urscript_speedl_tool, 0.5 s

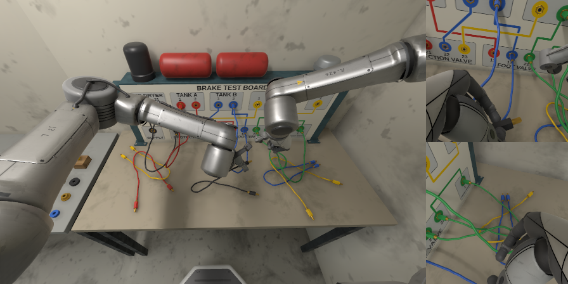R 194 460 421, -36 83 43, 92 39 1, 12, tips 16 31 123, 18 71 124, 7 47 80, -11 44 71. L 120 532 370, 64 77 1, 30 -23 -93, 0, tips 18 -39 123, 19 -62 124, 7 -48 68, -11 -46 60. Base. Head -1 47. Camera 703, 0 74 68, 100 0 0

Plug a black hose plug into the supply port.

speedl(in_tool([0.000, 0.000, 0.000, 0.00, 0.00, 0.00]), a=5) # right
rq_move(226) # right
set_thumb([0.000, 0.000, 0.000]) # right
set_index([0.000, 0.000, 0.000]) # right
set_middle([0.000, 0.000, 0.000]) # right
set_ring([0.000, 0.000, 0.000]) # right
speedl(in_tool([0.083, 0.023, -0.215, 0.07, 0.16, -0.34]), a=5) # left
rq_move(254) # left
set_thumb([0.000, 0.002, 0.001]) # left
set_index([0.000, 0.000, 0.000]) # left
set_middle([0.000, 0.000, 0.000]) # left
set_ring([0.000, 0.000, 0.000]) # left
set_base([0.000, 0.000, 0.000])
set_head([0.00, 0.00])
